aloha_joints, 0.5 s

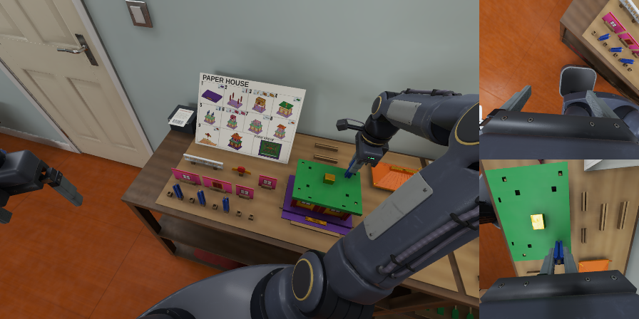R joints 26 8 -13 101 -16 59 -89, 331 -478 192, 0 0 -100, 84 -55 0, 15. L joints -17 -8 -8 100 -21 91 9, 324 277 362, 0 0 -100, 0 -100 0, 110. Torso joints 478. Base. Camera 44 -22 726, 60 -18 -78, -29 -96 0
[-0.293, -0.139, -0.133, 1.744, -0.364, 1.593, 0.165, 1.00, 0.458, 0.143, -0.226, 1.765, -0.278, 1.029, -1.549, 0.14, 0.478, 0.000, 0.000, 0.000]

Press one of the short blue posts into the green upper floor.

[-0.293, -0.139, -0.133, 1.745, -0.364, 1.593, 0.165, 1.00, 0.458, 0.143, -0.226, 1.766, -0.279, 1.029, -1.549, 0.33, 0.478, 0.000, 0.000, 0.000]
